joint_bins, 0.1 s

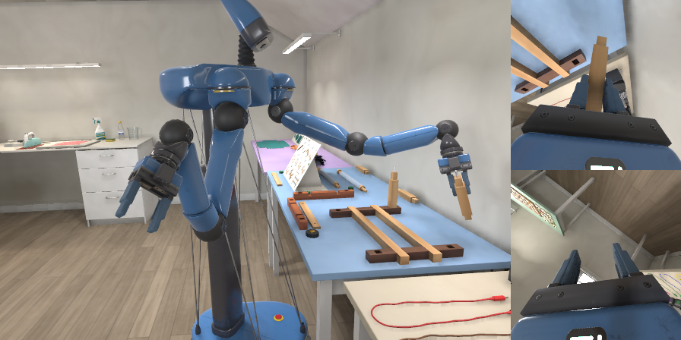R joints 81 29 132 1 -111 -57, 167 -725 1136, 13 -75 -65, 44 63 -64, 60. L joints -2 62 46 21 -91 -90, 790 111 1022, 26 -36 -89, 96 -3 29, 29. Torso joints 630. Base. Camera 656 -1157 1371, -45 86 -23, 89 45 -3

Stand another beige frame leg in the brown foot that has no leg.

128 128 128 128 128 128 164 128 122 135 134 129 141 0 128 128 128 128
